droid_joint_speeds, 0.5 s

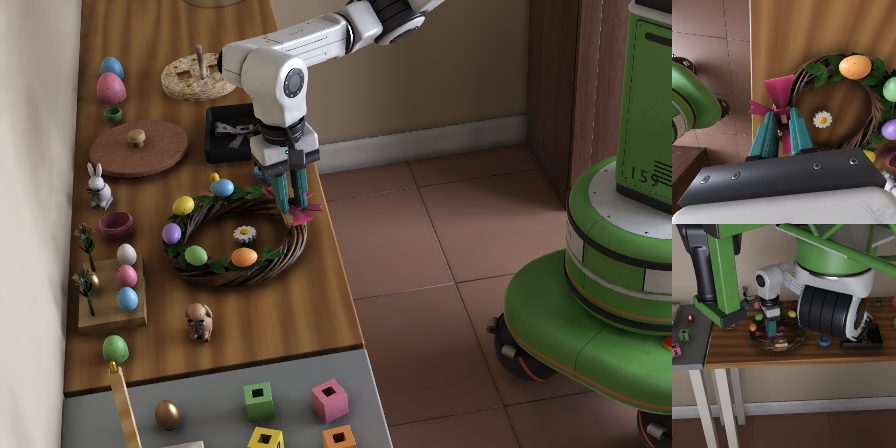R joints -113 -50 110 84 -132 102 -65, 800 -192 93, 0 0 -100, 94 -34 0, 20. Torso joints 502. Base. Camera 1746 916 1117, -55 -59 -60, -69 72 -7

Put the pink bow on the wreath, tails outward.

[0.15, 0.03, -0.04, 0.05, 0.01, 0.00, 0.26, 0.80, -0.002, 0.000, 0.000, 0.000]
